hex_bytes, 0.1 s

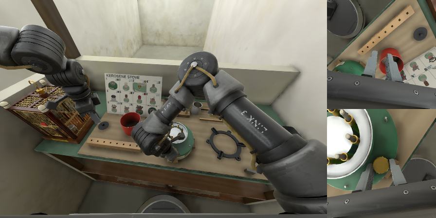R 50 560 246, 34 91 25, 60 -1 -80, 35. L -291 367 306, 0 100 -1, -49 1 87, 20. Base. Head 0 45. Camera 651, 0 71 70, 100 0 0

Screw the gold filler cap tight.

80080480085D801733909800800800800800800D26800800800800800
